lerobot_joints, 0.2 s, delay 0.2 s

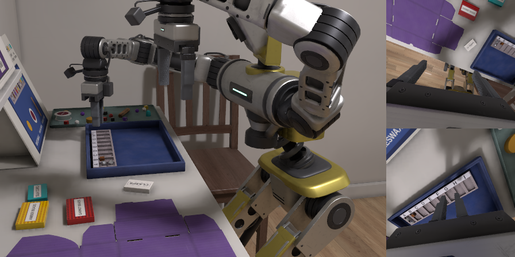R joints 103 49 -89 100 -80 99 -98, 446 -223 67, 0 0 -100, -51 -86 0, 20. L joints 144 41 -109 91 -49 108 -130, 379 205 263, 0 0 -100, 0 -100 0, 110. Torso joints 226. Base. Camera 674 960 456, -39 -86 -33, -92 40 2
{"right_j1.pos": 103.2, "right_j2.pos": 49.1, "right_j3.pos": -89.4, "right_j4.pos": 100.0, "right_j5.pos": -79.7, "right_j6.pos": 98.7, "right_j7.pos": -97.6, "right_grip.pos": 18, "left_j1.pos": 144.5, "left_j2.pos": 40.8, "left_j3.pos": -108.5, "left_j4.pos": 90.8, "left_j5.pos": -49.2, "left_j6.pos": 108.0, "left_j7.pos": -130.0, "left_grip.pos": 100, "t1.pos": 226.3, "forward.pos": 0.0, "left.pos": 0.0, "turn_left.pos": 0.0}

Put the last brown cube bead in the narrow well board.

{"right_j1.pos": 105.4, "right_j2.pos": 62.8, "right_j3.pos": -91.6, "right_j4.pos": 100.7, "right_j5.pos": -81.1, "right_j6.pos": 100.6, "right_j7.pos": -98.2, "right_grip.pos": 18, "left_j1.pos": 144.5, "left_j2.pos": 40.7, "left_j3.pos": -108.5, "left_j4.pos": 90.8, "left_j5.pos": -49.2, "left_j6.pos": 108.1, "left_j7.pos": -130.0, "left_grip.pos": 100, "t1.pos": 226.4, "forward.pos": -0.2, "left.pos": 0.0, "turn_left.pos": 0.0}
